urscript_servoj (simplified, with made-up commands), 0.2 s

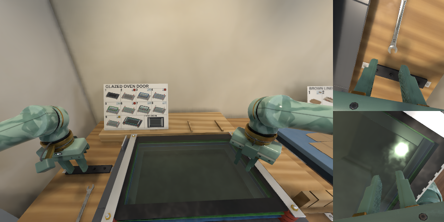R joints 122 59 -106 121 132 -104 139, 438 -262 187, 0 -1 -100, -72 -69 0, 24. L joints 87 68 -70 120 130 -122 -79, 436 319 161, 0 0 -100, -14 99 0, 35. Torso joints 247. Base. Head 0 30. Camera 196 1 536, 87 0 -50, 0 -100 0
right: servoj([2.1340, 1.0347, -1.8586, 2.1120, 2.3032, -1.8157, 2.4208])
right: rq_move(200)
left: servoj([1.5234, 1.1872, -1.2245, 2.0966, 2.2750, -2.1250, -1.3760])
left: rq_move(173)
set_torso([0.247])
set_base([0.000, 0.000, 0.0000])
set_head([0.0019, 0.5234])

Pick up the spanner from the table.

right: servoj([2.1334, 1.0376, -1.8582, 2.1128, 2.3016, -1.8149, 2.4186])
left: servoj([1.5252, 1.1847, -1.2260, 2.0967, 2.2764, -2.1277, -1.3722])
set_base([0.000, 0.000, 0.0395])
